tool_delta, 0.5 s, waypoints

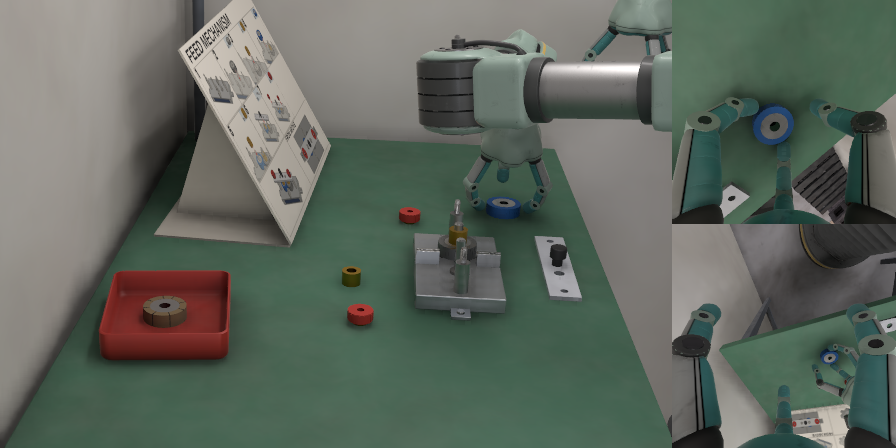R 459 432 1564, 0 100 0, -77 0 -63, 142, tips 0 -82 147, 71 41 147, -71 41 147. L 271 578 1498, 4 92 38, 7 -38 92, 66, tips 0 41 147, 36 -20 147, -35 -20 147. Base. Camera 605, 1 39 92, 100 -3 0

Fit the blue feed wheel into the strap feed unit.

R500500500500500500500 L500498503500500500477t500488498i488506498m512507498 B500500500
